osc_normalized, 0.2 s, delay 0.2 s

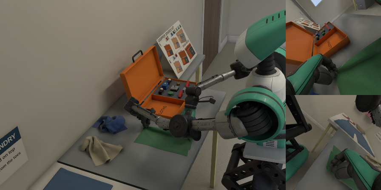R 351 -46 825, 0 0 -100, -3 100 0, 0, tips 16 46 122, 22 54 125, 4 49 123, -10 43 56, -22 42 51. L 594 -44 822, 0 -1 -100, -2 100 -1, 0, tips 17 -44 122, 23 -56 125, 6 -51 123, -10 -43 56, -22 -42 51. Base. Camera -38 1185 1838, 39 -76 -51, -90 -42 -6

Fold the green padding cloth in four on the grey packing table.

[0.002, -0.050, -0.001, 0.000, 0.000, 0.000, 1.00, 0.000, 0.000, 0.000, 0.000, 0.000, 0.000, 0.000, 0.000, 0.000, 0.000, 0.000, 0.000, 0.000, 0.000, 0.000, 0.008, -0.040, -0.004, 0.000, 0.000, 0.000, 0.99, 0.000, 0.000, 0.000, 0.000, 0.000, 0.000, 0.000, 0.000, 0.000, 0.000, 0.000, 0.000, 0.000, 0.000, 0.000, 0.000, 0.000, 0.000]
